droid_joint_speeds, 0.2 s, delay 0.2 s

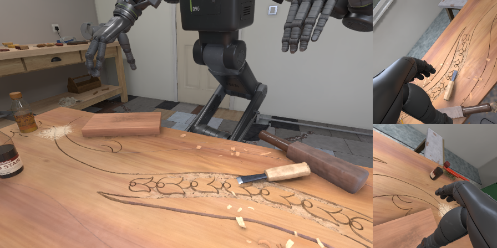R joints 101 12 -105 94 -127 73 -87, 546 31 230, 0 0 -100, 100 0 0, 96, tips 15 -12 123, 21 106 124, 4 106 125, -13 107 122, -28 104 102. L joints -38 59 63 134 72 -77 15, 329 436 304, 1 1 -100, -100 2 -1, 91, tips 15 7 124, 21 -99 125, 4 -100 125, -12 -101 122, -28 -100 104. Torso joints 190. Camera 846 568 339, -67 -60 -44, -66 75 0

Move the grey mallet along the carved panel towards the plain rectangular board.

[0.00, 0.00, 0.00, 0.00, 0.00, 0.00, 0.00, 0.00, 0.000, 0.000, 0.000, 0.000, 0.000, 0.000, 0.000, 0.000, 0.000, 0.000, 0.000, 0.000, 0.000, 0.000, 0.000, -0.05, -0.34, -0.45, -0.39, -0.11, 0.72, -0.95, 0.35, 0.000, -0.060, 0.001, 0.000, 0.021, 0.001, 0.000, -0.002, 0.000, 0.000, 0.008, 0.000, 0.005, 0.028, 0.014, 0.000]
